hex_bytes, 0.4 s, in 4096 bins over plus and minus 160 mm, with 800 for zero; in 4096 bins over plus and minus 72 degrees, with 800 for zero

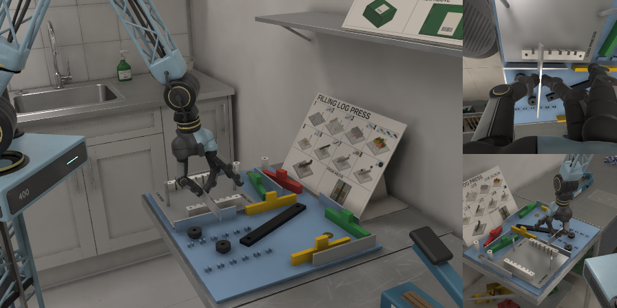R -105 564 1164, 11 99 6, 90 -12 41, 0, tips 0 -11 175, 30 99 175, 0 10 177, -30 99 175. Camera 1489, -2 37 93, 100 4 0

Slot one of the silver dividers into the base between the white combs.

BF6A728637FD804810FFF800800800800800800800800800800800800
